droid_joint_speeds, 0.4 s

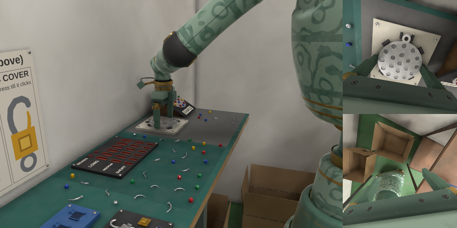R joints 32 -10 16 90 96 155 97, 479 -268 153, 0 0 -100, 0 -100 0, 110. L joints 27 43 -30 70 77 -93 89, 438 437 24, 0 0 -100, 81 -58 0, 107. Torso joints 420. Base. Camera -585 639 392, 93 -21 -31, -22 -97 -1

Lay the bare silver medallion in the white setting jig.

[0.00, 0.00, 0.00, 0.00, 0.00, 0.00, 0.00, 0.00, 0.00, -0.01, 0.00, -0.03, -0.02, 0.03, -0.02, 0.00, 0.000, 0.000, 0.000, 0.000]
